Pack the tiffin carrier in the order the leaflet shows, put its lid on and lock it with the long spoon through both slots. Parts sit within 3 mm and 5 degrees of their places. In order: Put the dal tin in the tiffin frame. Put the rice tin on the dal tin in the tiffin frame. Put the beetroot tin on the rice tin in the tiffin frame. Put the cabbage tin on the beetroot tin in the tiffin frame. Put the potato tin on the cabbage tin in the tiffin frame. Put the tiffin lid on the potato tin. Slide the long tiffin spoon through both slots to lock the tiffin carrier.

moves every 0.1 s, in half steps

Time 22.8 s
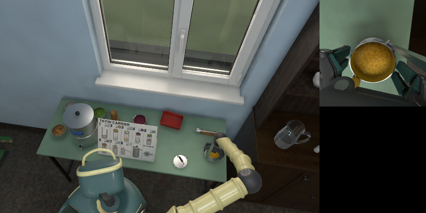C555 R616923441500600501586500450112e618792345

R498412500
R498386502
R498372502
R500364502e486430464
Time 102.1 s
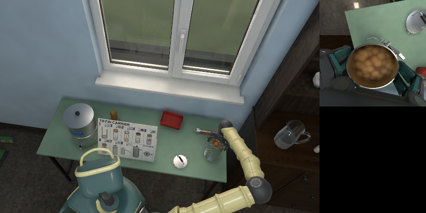C555 R616887441501600500417501556112e622781332

hold
R498496501
R498486501
R499470502
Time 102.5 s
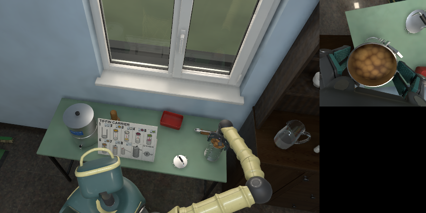C555 R615886441501600500417501555112e621781332

R500444500e493474488
R496426499e490466483
R488428497500502500500e490468483
R477442493500504500500
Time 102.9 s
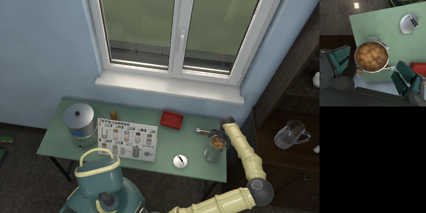C555 R614871441501600500417501556112e620775328

R452462486500514500500
R425482480500524500500
R411500476498536501500
R411514476498546501500
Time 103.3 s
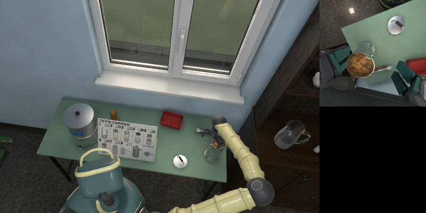C555 R598869437501600500431501572112e617769326

R419526478500552500500
R426532481500556500500
R432534482499558502500e478474525
R436534484499558502500e477474529
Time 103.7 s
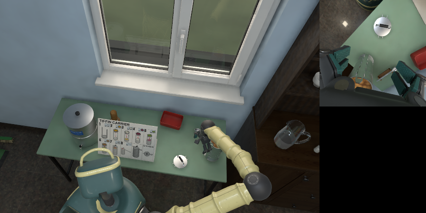C555 R583876433501600499467501594112e613763331

R442538485499558502500e477478531
R446540486500558500500
R450542487500560500500
R451542488502560501500
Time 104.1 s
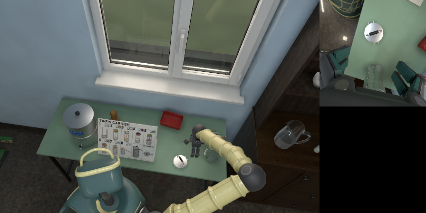C555 R571885430501600499511501599112e607758338

R454544487502560501500
R455548489499560502500
R457552490499558502500e463486554
R462554489500558500500
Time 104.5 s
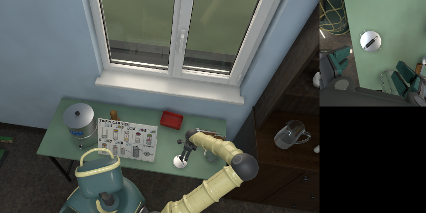C555 R562895428500600499553501585112e600755349

R465554490500556500500
R469552491502550501500
R479548494502542501500
R485538496500532500500
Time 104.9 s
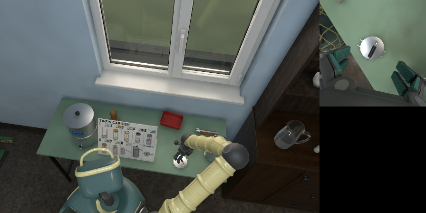C555 R557905426500600500577500563112e592754360

R490526499500520500500
R494516500500512500500
R498508499
hold
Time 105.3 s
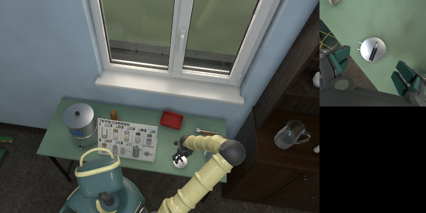C555 R555910426500600499584501555112e590754365

hold
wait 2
R501500498
hold
R501498498
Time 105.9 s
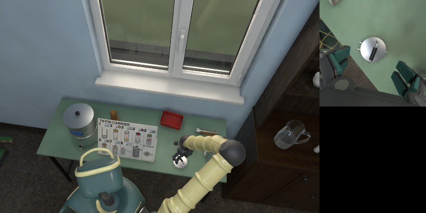C555 R556910426500600499584501555112e590754365

hold
R500500500
hold
R498506501500504500460
R495514503502508501460
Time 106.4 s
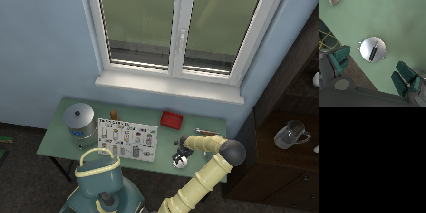C555 R556910426500600499584501554111e590755365

R494528505502508499460
R497546503501506498460e479518542
R497548503500504500477e484522539
R499538502
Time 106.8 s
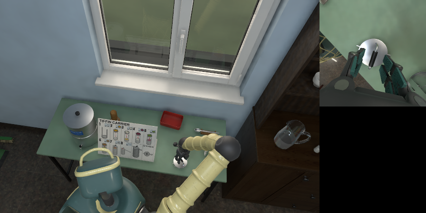C555 R555917426500600500587500550051e587758372

R500520500
R499508498
R498502501
hold
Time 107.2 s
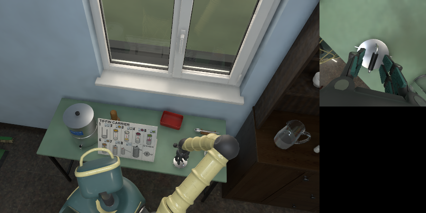C555 R555921426500600500587500549050e586760374

hold
R500498500500498500460
R500498500500498500460
R501500498500500500460
